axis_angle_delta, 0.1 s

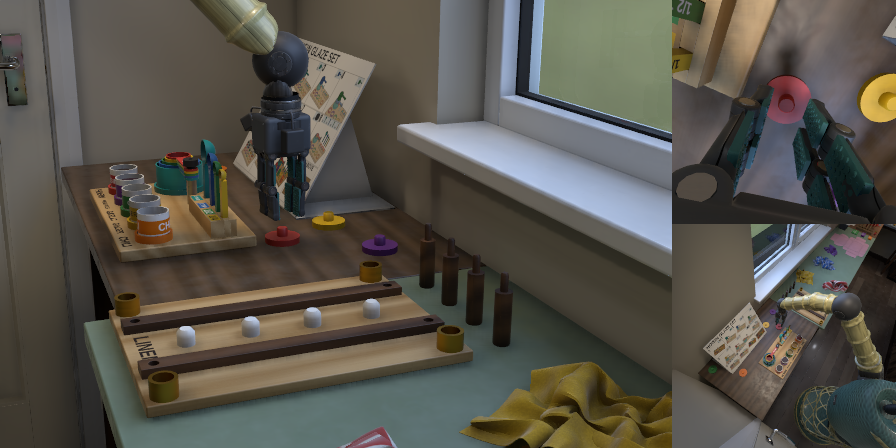R 747 -410 65, -1 1 -100, 100 1 -1, 32. Base. Camera 89 -1734 497, 47 83 -30, 87 -50 0

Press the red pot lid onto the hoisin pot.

position: 0.0 0.2 -0.4
base: 0.0 0.0 0.0
